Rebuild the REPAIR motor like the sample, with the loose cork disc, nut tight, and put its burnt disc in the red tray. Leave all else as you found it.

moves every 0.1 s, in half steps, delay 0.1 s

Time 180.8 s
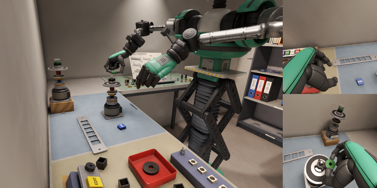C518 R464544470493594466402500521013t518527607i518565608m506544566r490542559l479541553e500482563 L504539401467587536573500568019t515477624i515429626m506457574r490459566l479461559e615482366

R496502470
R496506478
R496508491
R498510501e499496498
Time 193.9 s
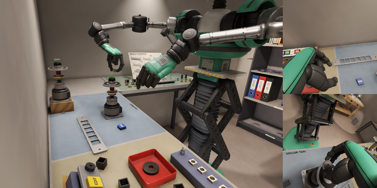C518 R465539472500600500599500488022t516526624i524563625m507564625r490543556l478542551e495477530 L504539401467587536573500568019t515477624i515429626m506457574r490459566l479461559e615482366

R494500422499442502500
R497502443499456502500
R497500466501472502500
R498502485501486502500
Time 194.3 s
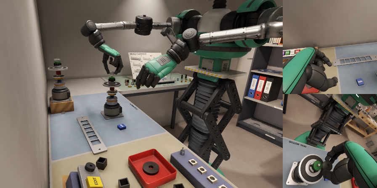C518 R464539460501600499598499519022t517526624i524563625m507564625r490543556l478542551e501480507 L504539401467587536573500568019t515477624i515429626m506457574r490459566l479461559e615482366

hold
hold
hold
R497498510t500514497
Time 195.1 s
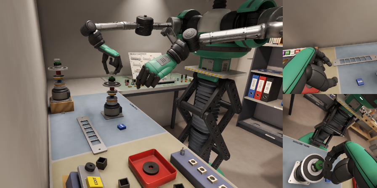C518 R463539464499600500597501523022t515526624i524563625m507564625r490543556l478542551e501480507 L504539401467587536573500568019t515477624i515429626m506457574r490459566l479461559e615482366

R495506517
R500508506
R502508501
R505508497
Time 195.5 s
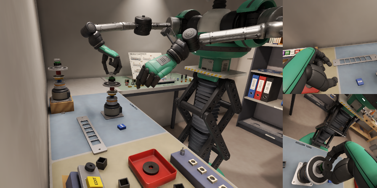C518 R462541466499600500597500523022t515526624i524563625m507564625r490543556l478542551e500481510 L504539401467587536573500568019t515477624i515429626m506457574r490459566l479461559e615482366

R505508497
R502506499
R500504500
hold
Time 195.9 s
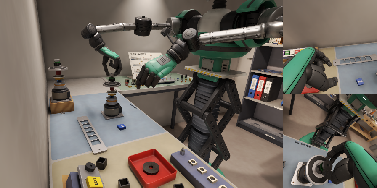C518 R463542465500600500597500523022t515527624i524563625m507565625r490543556l478542551e500482509 L504539401467587536573500568019t515477624i515429626m506457574r490459566l479461559e615482366

hold
R499500502
hold
hold
R499500502500544500500t503516496i498492498m499492497
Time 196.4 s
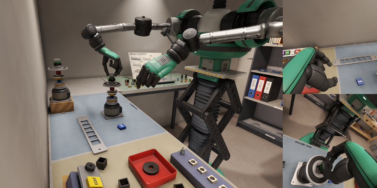C518 R463542465499600500597501523022t515527624i524563625m507565625r490543556l478542551e500482510 L504539401467587536573500568019t515477624i515429626m506457574r490459566l479461559e615482366

R499500502500590500500e471486592
R499500502500614500500t503516495i498491497
R499500502498616499500
R499500502498618499500e493482639
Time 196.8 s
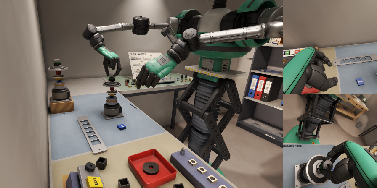C518 R463542465499600501594501465022t515527624i523564625m506565625r490543556l478542551e495479531 L504539401467587536573500568019t515477624i515429626m506457574r490459566l479461559e615482366

R499498502498618499500
R499498502500618500500
R499500502498614499500e522466601
R501500502498604501500
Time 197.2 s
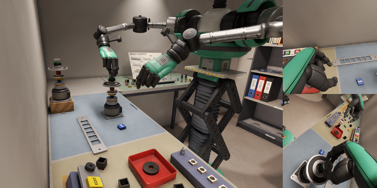C518 R463543465500600501540501408022t516527624i523564625m506565625r490543556l478542551e497474554 L504539401467587536573500568019t515477624i515429626m506457574r490459566l479461559e615482366

R501500502499592502500
R501500502500584500500
R501500502500574500500
R501500502500568500500t501515496m500491496
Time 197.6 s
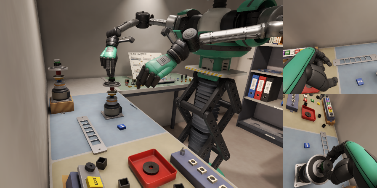C518 R463543465500600500478500402022t516528624i524564625m506565625r490543556l478542551e500464560 L504539401467587536573500568019t515477624i515429626m506457574r490459566l479461559e615482366

R503500503500564500500e505474497
R503502503502570501500e499508502
R501502502502580501500e493538502
R499500504501590502500
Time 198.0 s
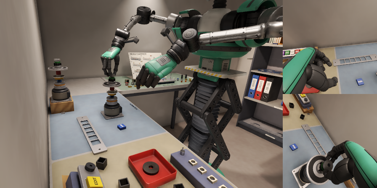C518 R463543465501600500436500423022t514528624i524564625m506565625r490543556l478542551e500464560 L504539401467587536573500568019t515477624i515429626m506457574r490459566l479461559e615482366

R499500504501600502500
R501500502502610501500
R501500502502616501500
R501500502502618501500e484506400
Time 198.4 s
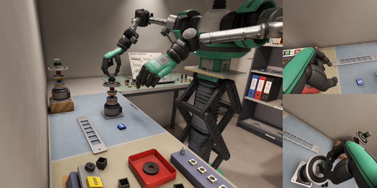C518 R463543465501600499401500483022t515528624i524564625m506565625r490543556l478542551e496466548 L504539401467587536573500568019t515477624i515429626m506457574r490459566l479461559e615483366

R501500502504616501500
R501500502504616501500e497508396
R501500502502616501500e504514404
R501500502502616501500
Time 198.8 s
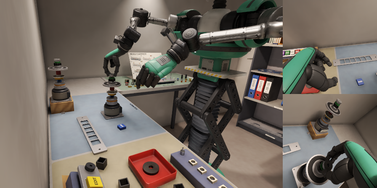C518 R462543465500600500420500560022t516527624i524564625m506564624r490543556l478542551e496468528 L504539401467587536573500568019t515477624i515429626m506457574r490459566l479461559e615482366

R501500502500614500500e509534420
R501500502501614498500e515522421
R501500502502614499500e522510425
R501500502502608501500m500493498
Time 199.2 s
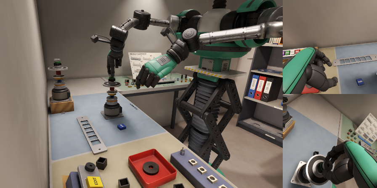C518 R462543465500600500488500599022t516527624i524563625m506564624r490543556l478542551e499473512 L504539401467587536573500568019t515477624i515429626m506457574r490459566l479461559e615482366

R502500501500570500500
R502500501500528500500
hold
hold
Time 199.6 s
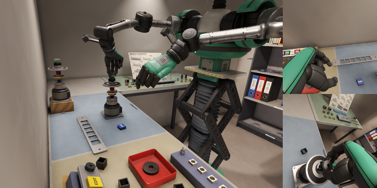C518 R463543465500600500529499596022t516526624i523563625m506564625r490543556l478542551e500476508 L504539401467587536573500568019t515477624i515429626m506457574r490459566l479461559e615482366

hold
Rt500508498i499496499m500497499
R499500502498492499500t500499500i500499500m500499500
R499500502498482499500i500501500m500501500
R500500500499464502500t500499500i500502500m500502500e496478514
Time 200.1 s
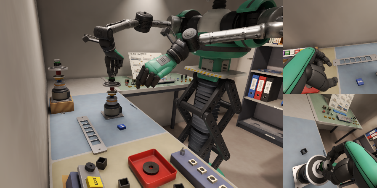C518 R463543466500600500526500596024t516525624i524564625m506564625r490543556l478542551e500475509 L504539401467587536573500568019t515477624i515429626m506457574r490459566l479461559e615482366

R500500500499432502500t500499500i500503500m500503500
R500498500500402500500t500498500i500503500m500503500
R499500502500384500500t499496500i500506500m500505500r500498504l500498503e486450560
R499498502498380499500t499498500i500505500m500505500l500499503
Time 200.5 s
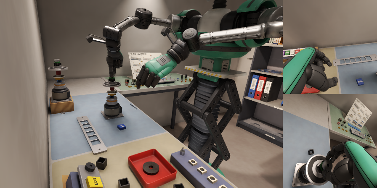C518 R463543465500600500475500597029t516523624i524567625m506567625r490543556l478542551e498468517 L504539401467587536573500568019t515477624i515429626m506457574r490459566l479461559e615482366

R501498502498382499500r500498507l501498506
R502498501500382500500l500499504e495466586
R502500501500382500500r500499504l500500503e501468589
R502500499500382500500r500500502l500500502
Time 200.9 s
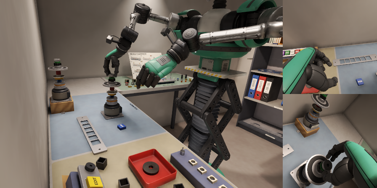C518 R462543465500600500411500546035t515521624i524572625m506572625r490540563l478540557e497460534 L504539401467587536573500568019t515477624i515429626m506457574r490459566l479461559e615482366

R502498499498382499500r500500502e505510611
R502500501498382499500r500500502
R499498502498386499500l501500501e514536601
R499500502498392499500
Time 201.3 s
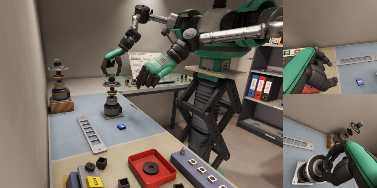C518 R463543465500600501406500466036t515521624i524572625m506572625r490540565l478540558e498463554 L504539401467587536573500568019t515477624i515429626m506457574r490459566l479461559e615482366

R498500501498406499500
R496498501498420499500l500499501
R498498499498428499500
R498500499498430499500e499528510
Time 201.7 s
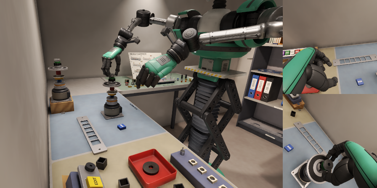C518 R463543466500600501444500417036t515521624i524572625m506572625r490540566l479539559e500466562 L504539401467587536573500568019t515477624i515429626m506457574r490459566l479461559e615482366

R496498501500428500500e498554508
R498500501500426500500e494568498
R498500501498420499500e492570485
R500502500498408499500
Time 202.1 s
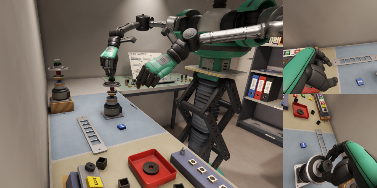C518 R463542465500600501491501400036t515521624i524572625m506572625r490540566l479539560e499477562 L504538401467587536573500568019t515477624i515429626m506457574r490459566l479461559e615482366

R500500500500394500500
R501494498499384502500
R501500498500380500500
R501500498500380500500e489508364
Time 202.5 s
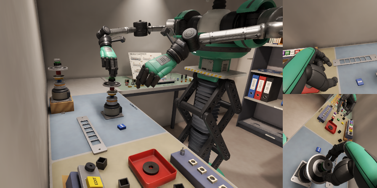C518 R463543466499600500560500420036t515521624i524572625m506572625r490540566l479539560e495485545 L504538401467587536573500568019t515477624i515429626m506457574r490459566l479461559e615483366

R501500498500380500500e501494353
R500500500501380502500
R500500500501380502500
R500498500503380503500
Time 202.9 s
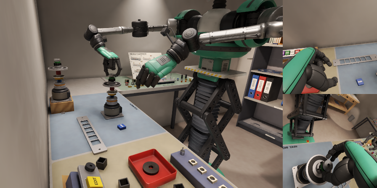C518 R463543465500600498600500490036t515521624i524572625m506572625r490540566l479539560e497484517 L504539401467587536573500568019t515477624i515429626m506457574r490459566l479461559e615482366

R500498500503388503500e533480401
R498496501503424503500
hold
hold
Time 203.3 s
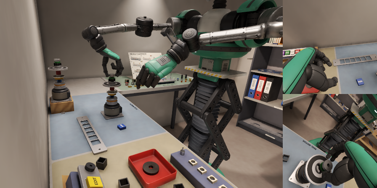C518 R463543465500600499586500552036t515521624i524572625m506572625r490540566l479539560e502482504 L504539401467587536573500568019t515477624i515429626m506457574r490459566l479461559e615482366

hold
R500500500502500501500
hold
hold
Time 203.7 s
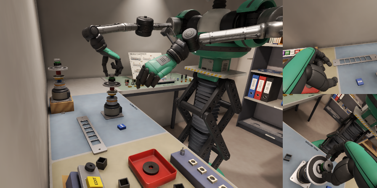C518 R463543465500600500585500552036t515521624i524572625m506572625r490540566l479539560e502482504 L504539401467587536573500568019t515477624i515429626m506457574r490459566l479461559e615482366

hold
Rt500505500i500495500m500495500
hold
Rt500505500i500495500
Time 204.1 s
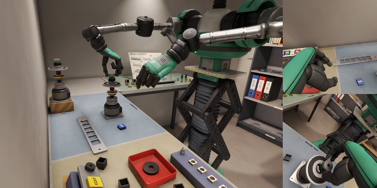C518 R463543465500600500585500552031t515523624i524569625m506569625r490540566l479539560e502482504 L504539401467587536573500568019t515477624i515429626m506457574r490459566l479461559e615482366

Rt500499500i500495500m500495500
Rt500499500i500495500
Ri500495500m500495500
Rt500506499i499498499m500499499
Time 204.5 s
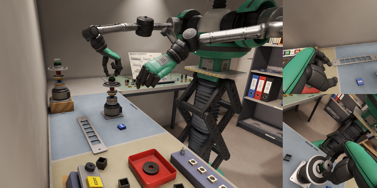C518 R463543465500600500585500552026t515524624i524564626m506565625r490540566l479539560e502482504 L504539401467587536573500568019t515477624i515429626m506457574r490459566l479461559e615482366

Rt501513497i499496498m500496498r500500498l501501498
Rt502519495i499493497m500494496r500500497
Rt501514496i499494498m500494497l501500497
R500498500500520500500t501511498m500494498r500500497l500500497
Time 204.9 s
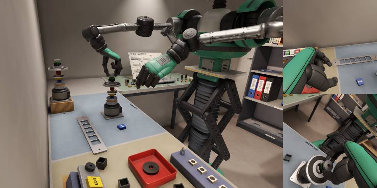C518 R463543465500600500585500552023t515527624i524564625m506565625r490540564l479540558e502482504 L504539401467587536573500568019t515477624i515429626m506457574r490459566l479461559e615482366

R502498501499560502500r500500497
R499498502499596502500r500500497l500500498
R499498502500612500500r500500497l500501498e463490606
R499498502498614499500t501512497l501501498
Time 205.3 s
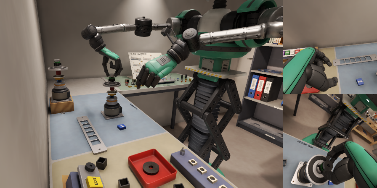C518 R463543465499600500600501509023t515526624i524564625m506565625r490540560l479540555e498482516 L504539401467587536573500568019t515477624i515429626m506457574r490459566l479461559e615482366

R499498502498614499500t502513496i499493498m500493497r500501497l500501498
R499498502498614499500t502515496i499492498m499492497l500501498e491486639
R499498502498616499500t502516496i499491498
R499498502500616500500r500501499l500501498
